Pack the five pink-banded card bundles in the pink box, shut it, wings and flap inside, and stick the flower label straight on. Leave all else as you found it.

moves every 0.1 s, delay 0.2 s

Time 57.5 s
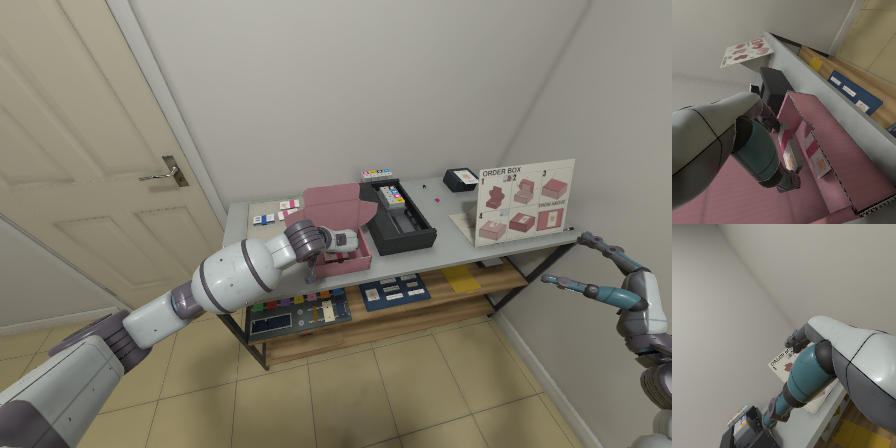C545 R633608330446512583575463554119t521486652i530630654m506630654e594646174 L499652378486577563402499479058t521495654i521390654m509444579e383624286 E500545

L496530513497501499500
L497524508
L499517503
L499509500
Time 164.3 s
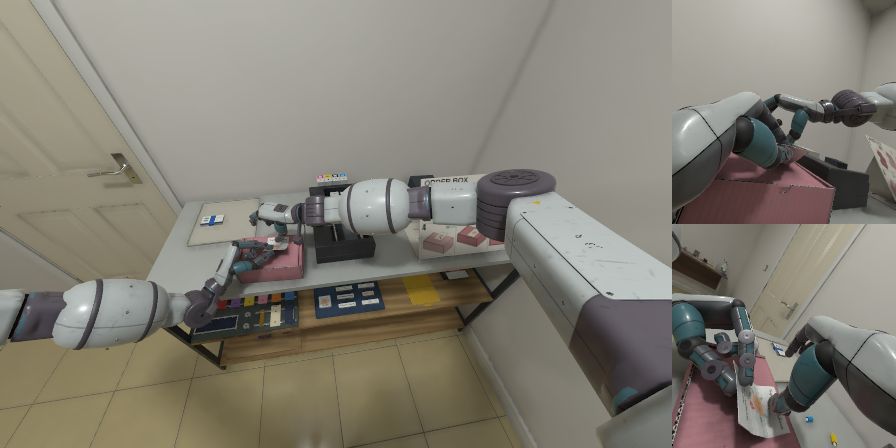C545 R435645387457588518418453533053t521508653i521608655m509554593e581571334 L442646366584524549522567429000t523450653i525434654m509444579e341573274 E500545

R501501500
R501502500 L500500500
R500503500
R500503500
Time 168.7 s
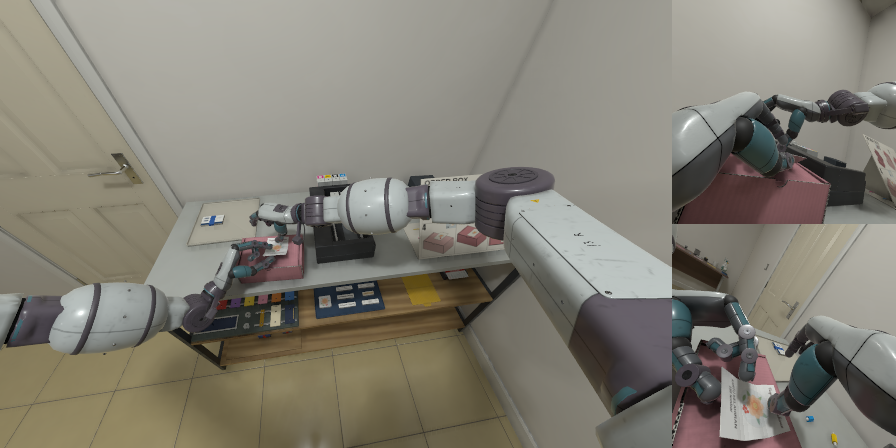C545 R435646387458589518418454533053t522508653i521608655m509554593e580571335 L442646364584524549522567429007t522462653i523423655m509446593e341574273 E500545

Rt500491500 L503499466e492497485
L504500465500499501500e491502479
L506508472499495503500e493509479
L507515481497491505500
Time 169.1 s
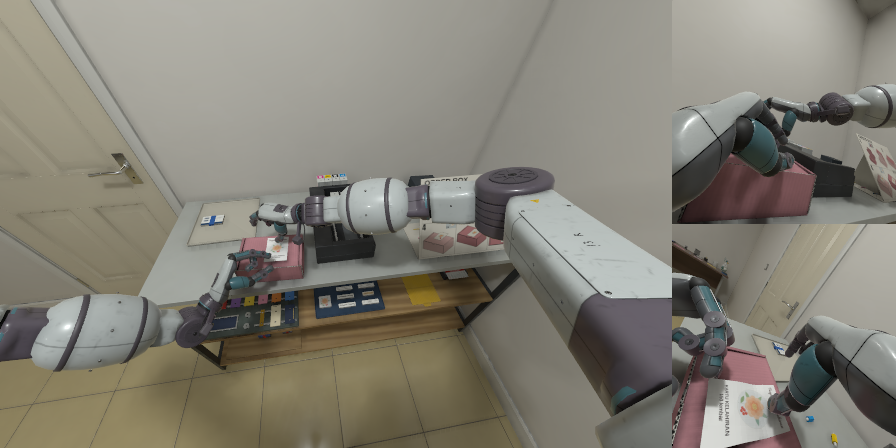C545 R435646387457589518418454533053t522508653i521608655m509554593e580571335 L443646354584524549522567429007t522462653i523423655m509446593e339572269 E500545

Rt501491499 L509518491497487507500
R501508499 L510520498497485508500
R502508492 L511522501497485509500
R502508483 L509523502496485509500
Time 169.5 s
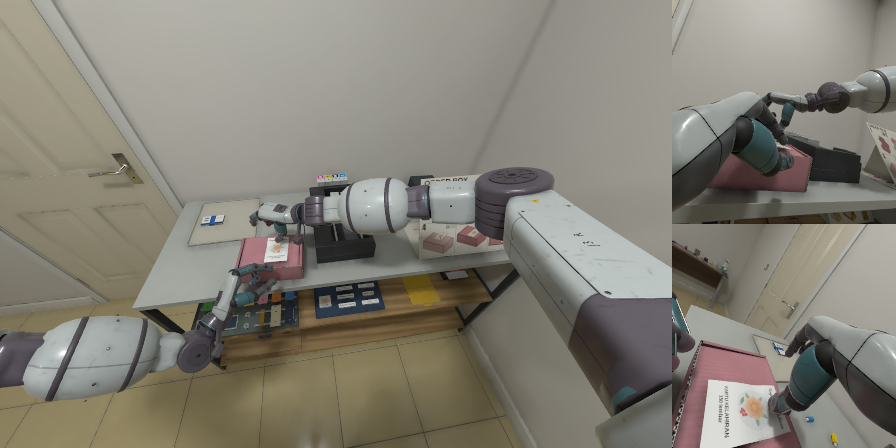C545 R435646387458589518418454533053t521508653i521608655m509554593e580571335 L446653345572533560528566430007t522462653i523423655m509446593e338577264 E500545

R502507477 L507519506497488506500
R502507475t504489500 L504515510498492504500
R502507476t506489500 L501508509
R502508476 L500503503500499501500
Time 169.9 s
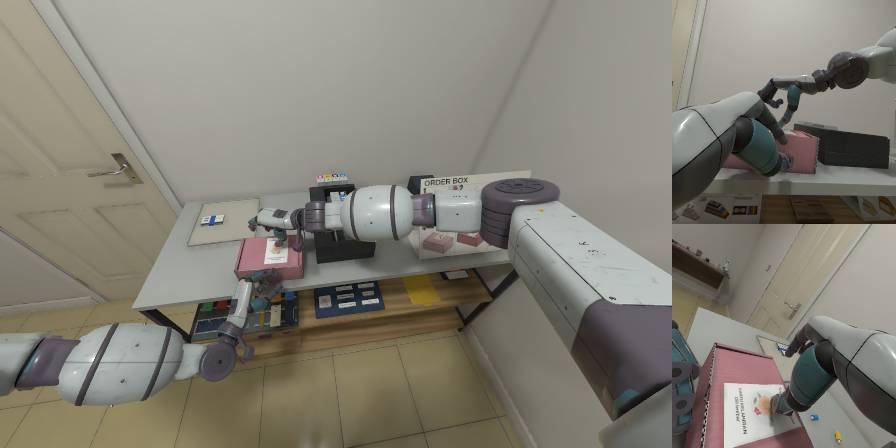C545 R436646380458589518418454533052t518509653i521608655m509554593e584575333 L449662347556543571534566433007t522462653i523423655m509446593e342586268 E500545

R502508476t506490499 Li500499500
R502506476t506491499
R501499480t506491499
R502489486t506492500 L500500500
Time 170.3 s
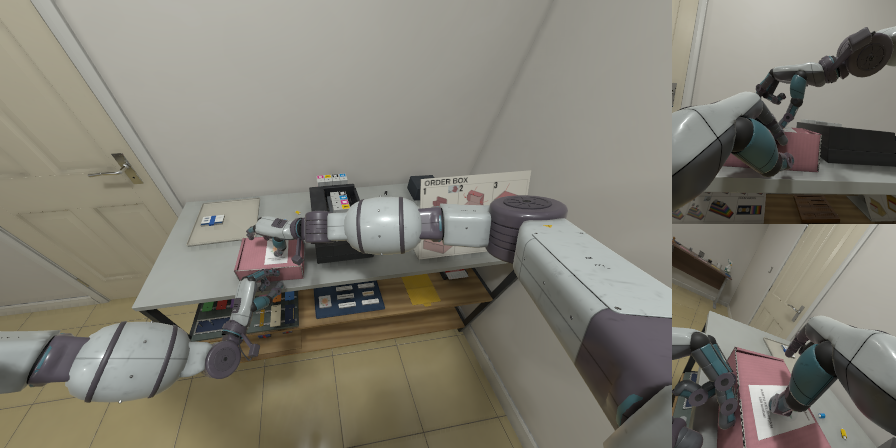C545 R437646370458589518418454533054t520507653i521608655m509554593e589582329 L449663349554544572534567434007t522462653i523423655m509446593e344588269 E500545

R507477491t502499500 L501497493e499496500
R514471492t497506501 L501493483e496495496
R526472489t496508501 L498487476e491492488
R537478486 L494483472e487489482
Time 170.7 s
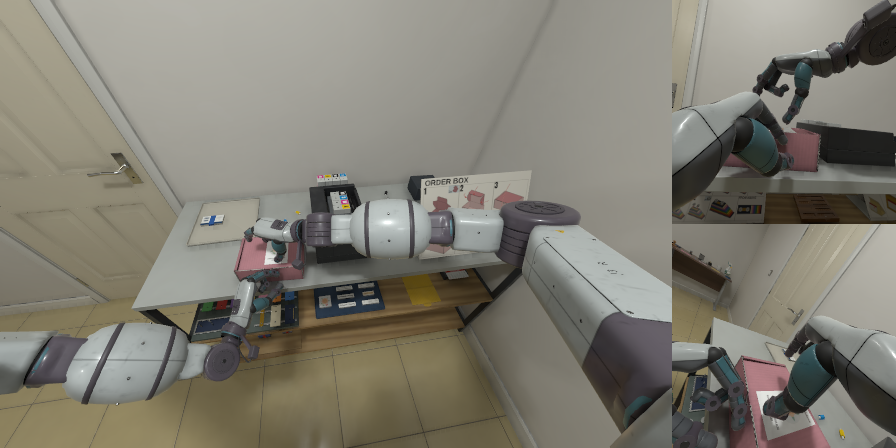C545 R438641364457588518418453533061t526499653i521608655m509554593e594583326 L449663347554544572534567434007t522462653i523422655m509446593e344588269 E500545

R543478487e541472486 L488477477e484481478
R544481486 L482476483
R543481487 L478473487
R542483487 L477474487
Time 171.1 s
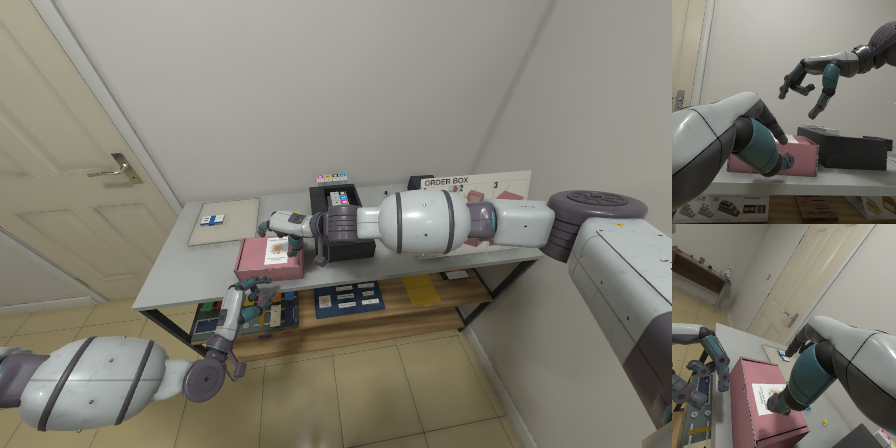C545 R453630359457588519419453533054t522507654i521608655m509554593e609574322 L446655337553545572534567434008t522462653i523422655m509446593e338582262 E500545

R535484489 L478474488
R526489491 L479476488
R514495496 L483481490
R504498500 L487486494
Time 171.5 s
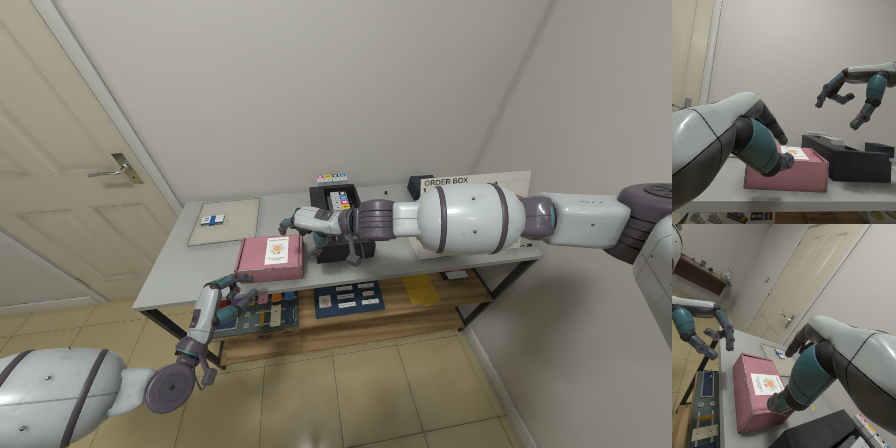C545 R472621354456588519419452533053t522507654i521608655m509554593e625564313 L435642331553545572534567433008t522462653i523422655m509446593e331570249 E500545

L493493498
hold
hold
hold
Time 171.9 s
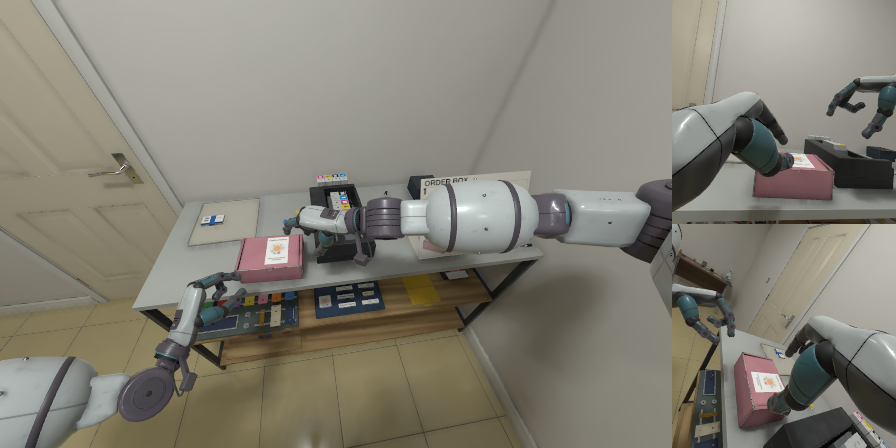C545 R474620353457588518418453533053t522507654i521608655m509554593e628561311 L431637328554544572534567434008t522462653i523422655m509446593e328563239 E500545

hold
hold
hold
L500501499
